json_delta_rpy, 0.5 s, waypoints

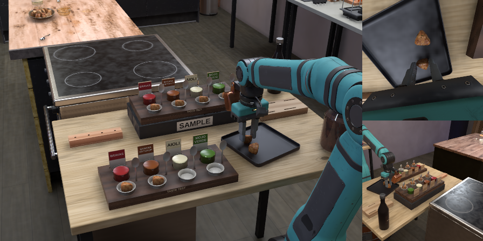R 406 -47 841, 0 0 -100, -3 100 0, 31. Camera -599 651 1587, 79 -36 -50, -42 -91 0

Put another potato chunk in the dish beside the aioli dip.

{"arm": {"position": {"x": -8.0, "y": 14.0, "z": 38.5}, "rotation": {"roll": 0.0, "pitch": -0.1, "yaw": 0.0}, "grip": 0.28}}
